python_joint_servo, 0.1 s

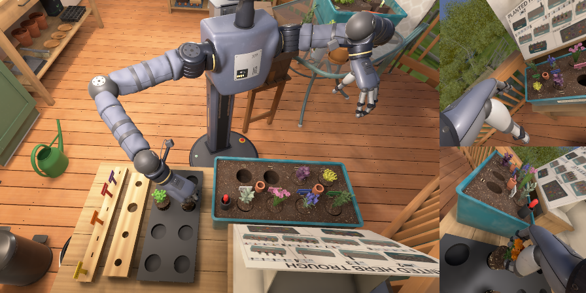R joints 74 87 -84 102 111 -50 -40, 472 -406 924, 0 1 -100, 70 71 1, 25, tips 15 26 124, 24 68 126, 6 64 125, -10 41 58, -22 41 52. L joints 112 48 -75 115 82 -98 66, 485 169 1191, 0 0 -100, -100 0 0, 96, tips 15 12 123, 21 -106 124, 4 -106 125, -13 -107 122, -28 -104 102. Torso joints 678. Base. Camera 805 -456 1699, -51 26 -82, 41 91 4
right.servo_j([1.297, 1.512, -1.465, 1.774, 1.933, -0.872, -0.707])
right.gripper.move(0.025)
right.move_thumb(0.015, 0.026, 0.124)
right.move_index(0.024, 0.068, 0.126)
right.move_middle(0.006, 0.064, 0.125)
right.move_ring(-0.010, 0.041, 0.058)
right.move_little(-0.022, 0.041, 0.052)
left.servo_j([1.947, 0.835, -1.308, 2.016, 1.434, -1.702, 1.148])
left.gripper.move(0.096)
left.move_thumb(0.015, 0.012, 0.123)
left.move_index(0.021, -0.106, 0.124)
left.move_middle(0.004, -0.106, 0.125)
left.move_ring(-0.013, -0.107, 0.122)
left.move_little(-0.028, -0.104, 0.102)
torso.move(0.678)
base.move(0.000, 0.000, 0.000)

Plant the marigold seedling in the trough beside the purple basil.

right.servo_j([1.353, 1.528, -1.396, 1.799, 1.922, -0.979, -0.634])
right.gripper.move(0.010)
right.move_thumb(0.017, 0.043, 0.119)
right.move_index(0.022, 0.058, 0.123)
right.move_middle(0.006, 0.059, 0.123)
right.move_ring(-0.010, 0.041, 0.057)
right.move_little(-0.022, 0.042, 0.051)
